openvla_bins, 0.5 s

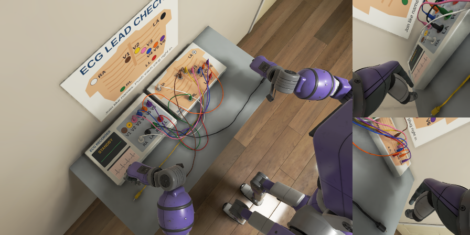R 361 -216 1060, 31 -19 93, -77 -62 14, 6, tips 15 32 124, 15 62 125, 7 44 74, -10 40 66. L -161 239 927, -38 61 69, 78 62 -12, 7, tips 15 -31 124, 15 -62 126, 7 -44 74, -10 -40 66. Base. Camera 1054, -1 -29 -96

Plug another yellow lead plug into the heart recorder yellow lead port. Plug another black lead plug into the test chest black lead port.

159 147 147 181 164 118 16 128 128 128 128 128 128 128 128 128 128 128 128 134 169 141 81 89 139 17 128 128 128 128 128 128 128 128 128 128 128 128 128 128 128
